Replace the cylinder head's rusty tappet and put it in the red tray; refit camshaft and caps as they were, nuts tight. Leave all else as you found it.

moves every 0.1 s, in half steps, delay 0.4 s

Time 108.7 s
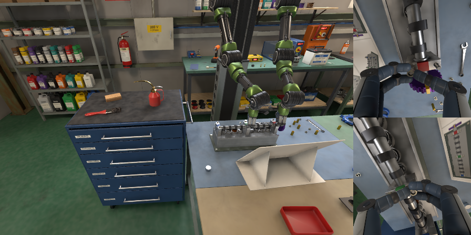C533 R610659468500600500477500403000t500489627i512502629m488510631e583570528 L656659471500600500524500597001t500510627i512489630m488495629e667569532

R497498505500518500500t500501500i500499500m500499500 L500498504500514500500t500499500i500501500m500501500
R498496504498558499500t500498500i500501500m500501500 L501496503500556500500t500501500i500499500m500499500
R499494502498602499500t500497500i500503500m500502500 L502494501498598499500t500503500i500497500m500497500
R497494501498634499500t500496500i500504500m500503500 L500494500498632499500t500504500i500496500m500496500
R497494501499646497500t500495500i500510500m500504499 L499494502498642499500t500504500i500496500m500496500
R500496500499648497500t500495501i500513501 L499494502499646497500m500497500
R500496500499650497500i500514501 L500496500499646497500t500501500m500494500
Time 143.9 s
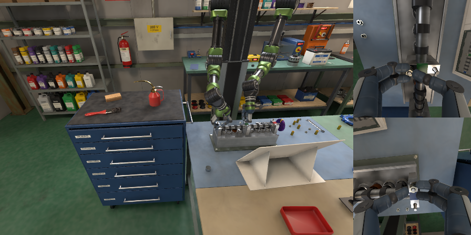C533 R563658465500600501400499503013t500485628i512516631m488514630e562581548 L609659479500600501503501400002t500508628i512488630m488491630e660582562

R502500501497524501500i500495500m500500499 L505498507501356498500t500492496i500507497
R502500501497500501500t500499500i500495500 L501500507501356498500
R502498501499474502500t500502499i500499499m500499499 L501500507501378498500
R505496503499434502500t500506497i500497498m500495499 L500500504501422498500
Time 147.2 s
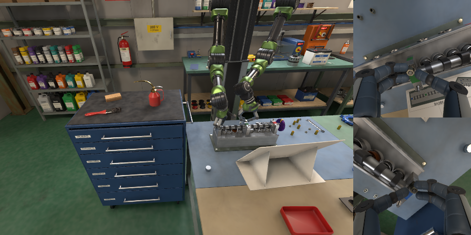C533 R563659466500600500435500424010t500486628i512512630m488513630e562575534 L609658480499600501592501462010t500513629i512485630m488488630e646573548

R502498496498614499500 L500500496496626503500t500495500i500504500m500505500
R500500496498610499500t500505500i500495500m500495500 L497500496495600502500t500495500i500505500m500505500
R499504497497616501500 L498500499t500495500m500505500
R501504498496604500500t500505500i500495500 L499500502496520503500t500495500i500505500m500500501
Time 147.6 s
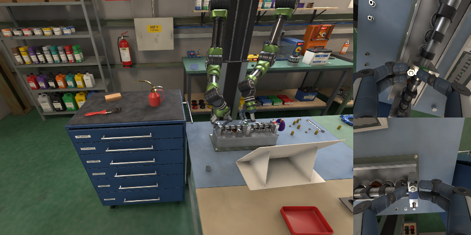C533 R563658466499600501400499501021t500481629i512520630m488519630e562580546 L609659479500600502520502402013t500515629i512485630m488485630e657580560

R500504500496566500500t500505500i500495500m500495500 L502498501499498502500t500497500i500505500m500499500
Rt500505500i500495500m500495500 L502498496499476502500t500501500i500505500
R499500502497504501500t500505500i500495500m500495500 L504498497500442500500i500506500
R501500503499496502500t500499500i500495500m500495500 L504500500500410500500t500498499i500501499m500501499
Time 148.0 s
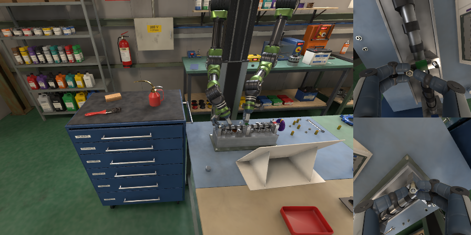C533 R563659465500600502423499564013t500485629i512516630m488515630e564584557 L608659479501600500467501405004t500510630i512488631m488490631e662582564

R501498503500494500500i500495500m500501500 L506500501500382500500t500494497i500502498m500504498
R502498501500490500500t500503498i500499499m500499499 L506498501498366499500t500491494i500503497m500507496
R504498502500458500500t500508496i500497498m500497498 L507498504498356499500t500489493i500506497m500509496
R506496501500416500500t500511494i500496497m500494497 L506496506498354499500i500506497
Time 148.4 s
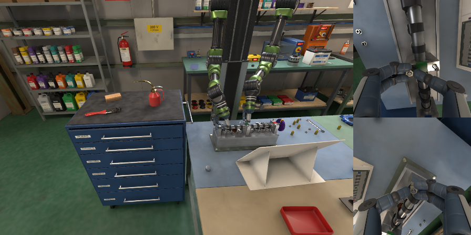C533 R563659465500600500437500578005t500488630i512511631m488511631e565585562 L609659479500600501486501401004t500511630i512492631m488487631e662582563

R504496505500384500500t500508496m500495498 L505496507499354497500
R503496506500372500500 L505496507499354497500
R502496508500370500500i500494496 L504498509499354497500t500491495m500509496
R502496508501370498500t500508495i500493496m500495497 L502498508501358498500t500493496i500504498m500507497
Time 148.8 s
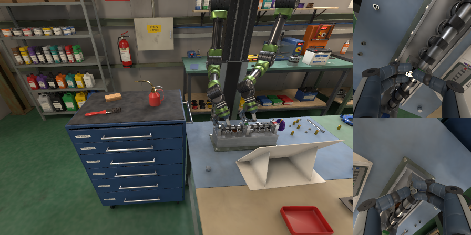C533 R563659465500600500427500568004t500489629i512510631m488510630e565585561 L609659479499600501560501420002t500508629i512492630m488488630e654579557

R502496508501370498500t500509495m500494497 L503498506502400496500t500497498i500502499m500503499
R502498508503370499500i500492495 L503496504502456496500t500501500i500499500m500499500
R501498507502370501500t500508495 L504496502501530498500t500502500i500498500m500498500
R499498506502374501500t500507496i500494496m500495497 L502494501500590500500t500503499i500496500m500496500
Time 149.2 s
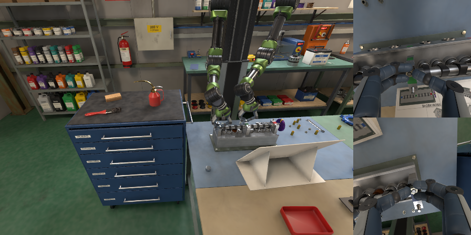C533 R564659465499600499400499499002t500490629i512510631m488509630e562582550 L610659480499600499600501493001t500508629i512492630m488488630e645571545

R500498504503412499500t500502499i500498499m500498499 L501494498500628500500t500504499i500495500m500495500
R500498504503458499500t500499500i500501500m500501500 L501494498498642499500t500507500i500493500m500494500
Rt500498500i500502500m500502500 L499496497498646499500t500505500m500497500
R501498503500506500500t500497500i500503500m500504500 L499498497498646499500i500497500m500501500
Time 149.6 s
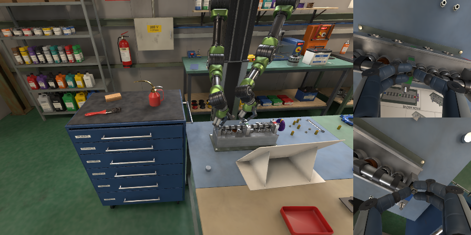C533 R563659466499600499423499436002t500490629i512510631m488509630e562576537 L610659480500600500598500519004t500510630i512491630m488487630e641565538

R502496501498542499500t500496500i500504500m500504500 L496500498497646501500t500501500
R503492499497582501500t500492500i500507500m500508500 L498500499497644501500t500497500i500503500
R503490499500608500500i500508500 L498500499497636501500t500496500i500505500m500504500
R503492499500610500500i500504500m500504500 L499500497496626503500m500504500
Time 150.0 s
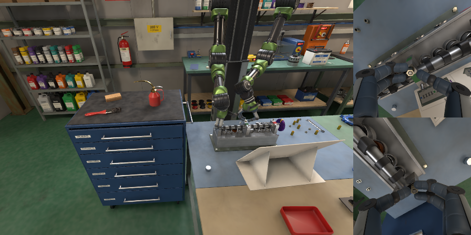C533 R563659466500600500452500412006t500489629i512512631m488511630e563573532 L609658479500600501576501435017t500517629i512484630m488482630e649575552

R503496499499608497500i500501500 L496500498498602504500t500496500i500505500m500504500
R501498498498616499500i500499500 L500502500498560504500t500496501i500499500m500504501
R501498498498624499500 L501502503498522504500t500496501i500499500m500504501
R501498498498630499500 L502500501499500502500t500495500m500499500
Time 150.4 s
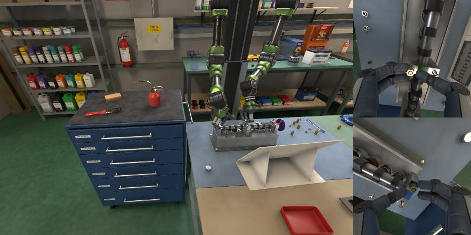C533 R563658466499600500418500442020t500481629i512519631m488518630e562576536 L609658479501600501502501400011t500514629i512487630m488485630e659581562

R500500500498628499500t500505500i500495500m500495500 L501498498500480500500t500495500m500499500
R500502500498620499500 L503500499500444500500t500497498i500503499m500502499
R501506498497610501500i500495500 L504500500500410500500t500495496i500506497m500507497
R500504500497576501500t500505500i500495500m500495500 L507500504500384500500t500494494i500508496m500509496
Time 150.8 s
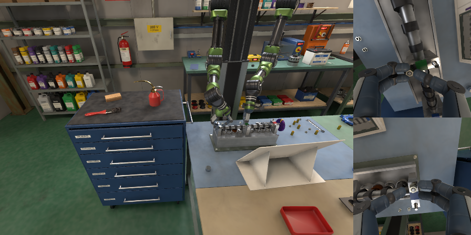C533 R563658465500600501400500509021t500480629i512519630m488518630e562581547 L608659479500600500467500406005t500510630i512487631m488489631e663583564

R501504503t500505500i500495500m500495500 L508498502500368500500t500492494m500508496
Ri500495500 L509496505498358499500
R501500503499498502500t500499500i500495500m500501500 L508496506499356497500i500506497m500508497
R501498503499494502500t500501500i500499500m500499500 L507496508499354497500
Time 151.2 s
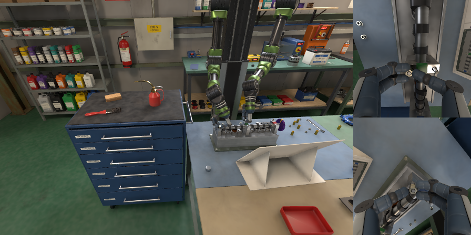C533 R563659465500600501430500571012t500485629i512514631m488514630e564584559 L609659479500600501501501400003t500508629i512488630m488489630e661582563

R504498502500490500500t500504498i500498499m500497499 L506496510499356497500
R504496502500460500500t500508495i500497497m500494497 L504498509501356498500
R505496503500420500500t500510493i500494496m500492496 L500500509501358498500
R504496505500386500500t500509494 L501500507501394498500
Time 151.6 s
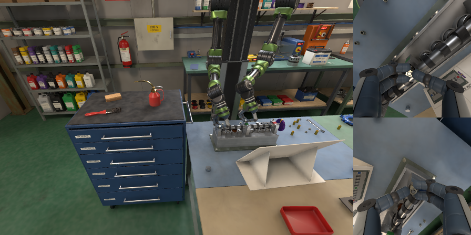C533 R563659465500600500437500578006t500487630i512510631m488511630e565585562 L610659479499600501575501434002t500508629i512489630m488489630e652577555

R504496505500372500500m500494497 L502500505501440498500
R503496506500370500500t500508496i500494497
R502496508500370500500 L501500503500496500500
R502496508500370500500
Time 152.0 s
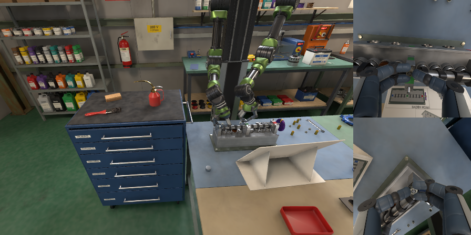C533 R563659465500600500417500556002t500490628i512509630m488509629e564584559 L610659480499600500599501513002t500509629i512489630m488490630e642567541

R502496508503368499500
R501498507503370499500
R499500506503372499500
R498500504503406499500
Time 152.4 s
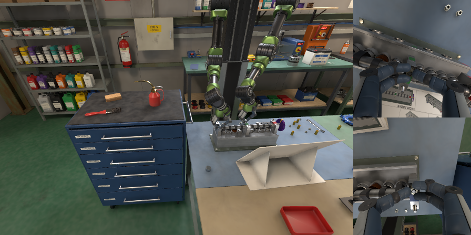C533 R564659465499600499402499482002t500490628i512509630m488509630e562580547 L610659480500600500596500529002t500509629i512489630m488490630e640562536

R500500504502446501500
R501498503500482500500
hold
hold
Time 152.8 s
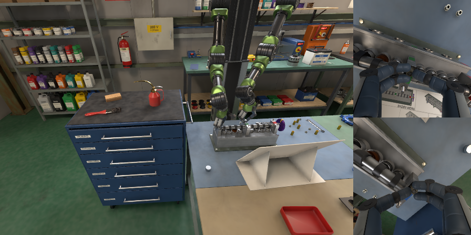C533 R563659466500600499442500418001t500490628i512509630m488509629e562575534 L610659480500600500596500529002t500509629i512489630m488490630e640562536

R501498503500506500500t500506497 L503498504500506500500t500493496i500505498m500506497
R501498503500516500500t500503499i500497499m500497499 L503498504500516500500t500497498i500502499m500502499
R502496501500552500500t500499500i500501500m500501500 L503496504500558500500t500501500i500499500m500499500
R502494501498590499500t500498500i500502500m500502500 L502494501499600502500t500502500i500498500m500498500
R502494501498620499500t500497499i500504500m500503500 L500494500499632502500t500503500i500497500m500496500
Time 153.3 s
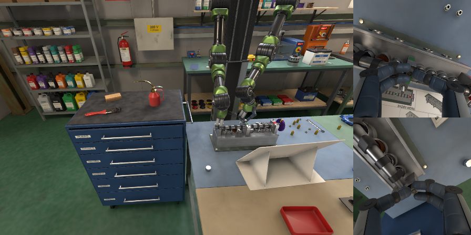C533 R563659466500600500455500411001t500490628i512509630m488509630e563573531 L610659480500600500596500529002t500509629i512489630m488490630e640562536

R502494501498632499500t500496499i500505500m500504500 L500494500500644500500t500504500i500496500m500495500
R502494501500634500500i500505500 L499496497498648499500t500506500i500496500m500495500
R503496499498636499500i500504500 L500498496497650501500t500506500i500498500m500495500
R502496496498636499500 L498498495497648501500t500504500m500498500
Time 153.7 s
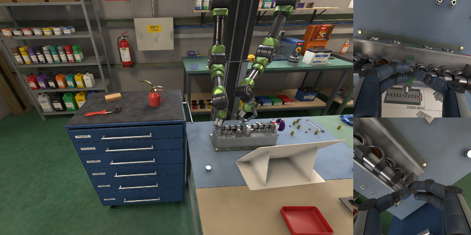C533 R563659466500600500435500424004t500489629i512509630m488511630e562575534 L610659480500600500600500503004t500510629i512488630m488490630e642567541

R503498495496634498500t500502502i500496501m500497501 L497498496497646501500t500496500i500504500m500504500
R502498496496624498500t500503502m500496501 L497498496496636503500t500495500
R504500497496614498500t500503501 L497500496496626503500i500504500
R501500498496590498500t500499500i500495500m500495500 L497500496494600503500t500495500i500504500m500505500
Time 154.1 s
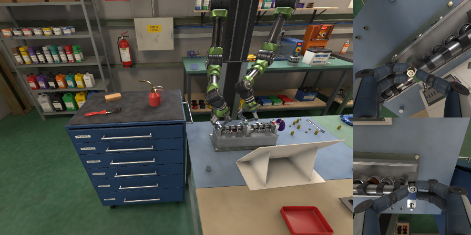C533 R563658466499600501400499491012t500485628i512514630m488514630e562580546 L609658480500600502567501426015t500516629i512484630m488484630e652577555

R500500500t500499500i500494500m500495500 L498500499t500495500i500504500m500505500
R500500500498518499500t500501500i500499500m500499500 L500500500496522503500t500495500i500499500
R503500499498498499500t500505497i500499498m500498498 L501498498499500502500t500501500m500505500
R504498497500478500500t500509495i500497497m500496497 L502498496499478502500t500499499i500501499m500501499
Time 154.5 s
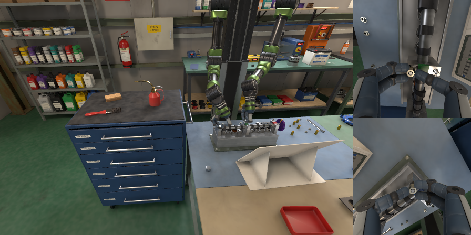C533 R563659465499600501421499561008t500486630i512511631m488511631e564584558 L609659479501600502492502400009t500513629i512487630m488487630e661582562

R504498500499448502500i500496497m500495497 L504498497500442500500t500496497i500505498m500502498
R505496503499418502500t500508496i500494497m500493497 L505498498500408500500t500492495i500508497m500505496
R505496503500394500500t500508496i500493496m500493496 L507498499500382500500t500491495m500506496
R504496505501380498500t500507496 L509496500498366499500t500491495i500509496m500507496
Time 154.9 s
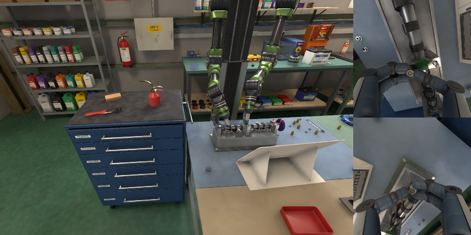C533 R563659465500600500436500577006t500486630i512509631m488510631e565585562 L608659479500600500468500405005t500510630i512487631m488490631e663583564

R503496506501372498500t500507496 L510496503498358499500
R503496506501370498500t500508495i500492495m500492495 L509496505498354499500m500507496
R505496507500368500500 L508496506499354497500
R502496508500368500500 L507496508499354497500
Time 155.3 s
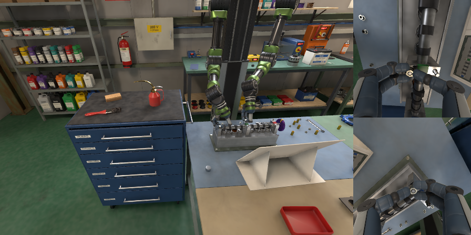C533 R563659465499600500411499545005t500488629i512510631m488510631e564583556 L609659479500600501512501401004t500509629i512487631m488490631e659581561

R502498508501368498500 L506498510501356498500
R501498507503374499500t500506496i500493496m500494496 L504498509501362498500t500494496i500508496m500505497
R502498505503412499500t500502499i500497499m500498499 L504498509501402498500t500497499i500503499m500502499
R502498505502462501500t500499500i500501500m500501500 L503496506501456498500t500501500i500499500m500499500
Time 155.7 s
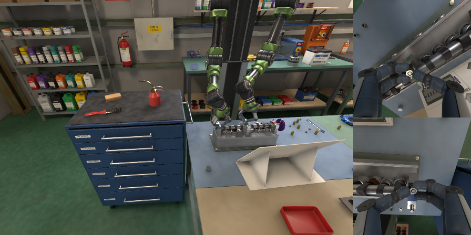C533 R563659465499600499404499471005t500488629i512510631m488510631e562579543 L609659479499600500583501444003t500509629i512487631m488491630e649575552

R503496504502530501500t500498500i500502500m500502500 L503496504500532500500t500502500i500498500m500498500
R504494502501584503500t500497500i500503500m500504500 L501494503502590501500t500503500i500497500m500496500
R504494502500618500500t500496500i500504500m500504500 L500494500502628501500t500504500i500496500m500496500
R502494501500630500500t500497500 L500496500500644500500t500506500m500494500
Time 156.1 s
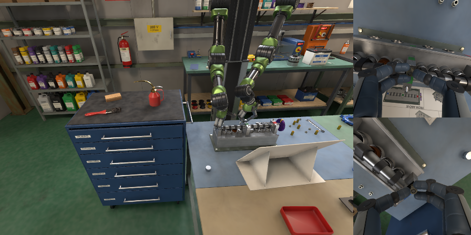C533 R563659466500600499448500415005t500488628i512511631m488510631e563574533 L610659480500600499598500520003t500509629i512487631m488491630e641565539

R502496501498632499500t500499500i500503500m500503500 L500498500498648499500i500500499m500495500
R501498498498632499500 L499498497498648499500i500501500m500497500
R501498498498632499500t500499501m500501500 L497498496498648499500m500499500
R501498498498632499500t500502501i500496500m500496500 L497498496497646501500t500497500i500503500m500503500
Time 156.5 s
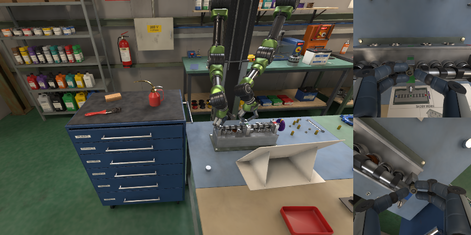C533 R563658465499600500423499437011t500485629i512514631m488513631e562576537 L610658480499600500599501484009t500512629i512484631m488488630e644570545

R501500498498624499500t500504501i500495500m500495500 L496500498496638503500t500495500i500505500m500505500
R501502498498614499500t500505500i500495500m500495500 L496500498496626503500i500505500
R501502498497592501500t500505500i500494500m500495500 L496500498496602503500t500495500i500505500m500505500
R500502500t500505500i500495500m500495500 L500500500496562503500t500495500i500501500m500505500
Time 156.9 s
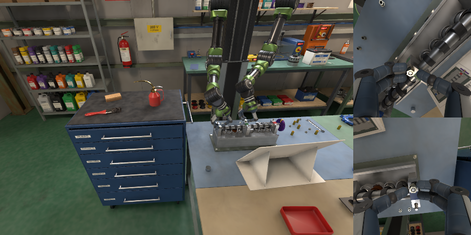C533 R563658465499600501401499510015t500484629i512516631m488516631e562581549 L609658479500600502551501414017t500517629i512483631m488483630e654579557

R499502502497520501500t500500499i500494500m500495500 L500500500498524504500t500495500m500505500
R499500502497498501500t500499499i500494499m500500499 L501500498499500502500t500501500i500500499m500505500
R502500501499480502500t500504497i500498498m500497498 L502500496500480500500t500498499i500502499m500501499
R504500500499448502500t500509495i500497497m500496497 L504500497500446500500t500495496i500506497m500504497
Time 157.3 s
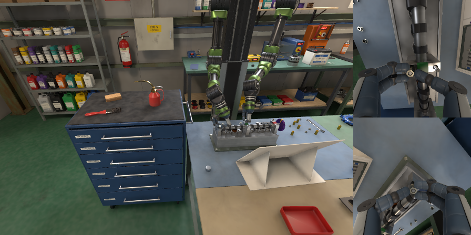C533 R563659465501600501430500571006t500488630i512511631m488511631e565584560 L608659479501600501478501402007t500512629i512487631m488488631e662582563

R506498501500420500500t500512493i500496496m500493496 L505500498500412500500t500491494i500508496m500506495
R505498503500396500500i500494496 L507498499499384502500t500491494i500509496m500508495
R504498505500382500500t500509495i500493496 L509498500498366499500i500509496
R503498506500372500500i500492496 L508496502498356499500
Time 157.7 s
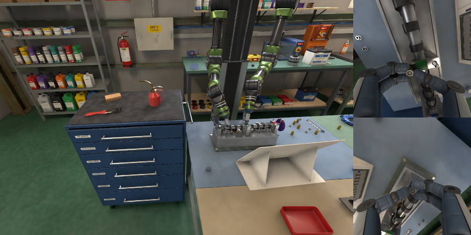C533 R563659465500600500435500576004t500487630i512507631m488509631e565585562 L608659479500600500470500404005t500510630i512486631m488490632e663583564

R502498508501368498500 L509496505498354499500
R502498508501368498500 L508496506498354499500
R502498508503370499500 L507498508499354497500
R501500507502370501500 L504498509499354497500
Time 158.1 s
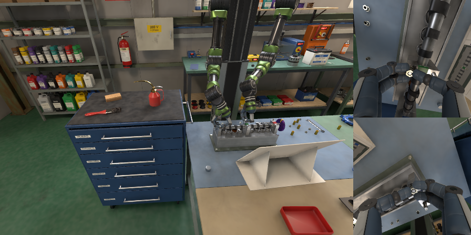C533 R564659465499600500405499530002t500490628i512509631m488509631e563583553 L609659479500600501529501404003t500509629i512487631m488490631e657580560

R500500504502372501500 L502500508501356498500
R500500504503404499500 L501500507501392498500
R501500503503446499500 L502500505502440496500
hold
